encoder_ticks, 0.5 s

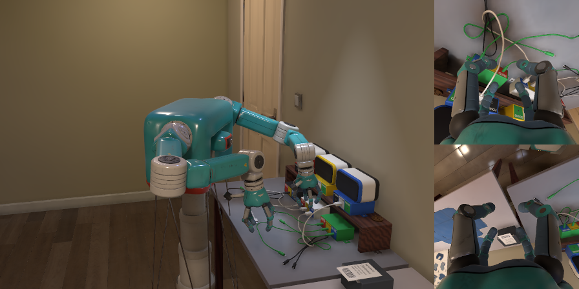R joints 43 84 -45 135 78 -81 10, 348 -332 215, 16 2 -99, 62 78 12, 55, tips 0 -34 123, 34 0 123, 0 34 123, -34 0 123. L joints 70 19 -66 83 63 -97 92, 466 45 147, 10 12 -99, -94 -32 -13, 49, tips 0 31 124, 31 0 123, 0 -31 123, -31 0 123. Torso joints 508. Base. Camera 570 -1514 816, -28 92 -27, 96 29 -1
2535,3002,1532,3585,2940,1126,2167,55,0,-34,123,34,0,123,0,34,123,-34,0,123,2843,2262,1294,2990,2764,945,3097,49,0,31,124,31,0,123,0,-31,123,-31,0,123,508,0,0,2048

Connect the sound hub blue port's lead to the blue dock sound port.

2536,3002,1533,3585,2940,1126,2167,55,0,-35,123,34,0,123,0,35,123,-34,0,123,2740,2279,1332,3081,2736,888,3504,48,0,31,124,31,0,124,0,-31,122,-32,0,123,507,0,0,2048
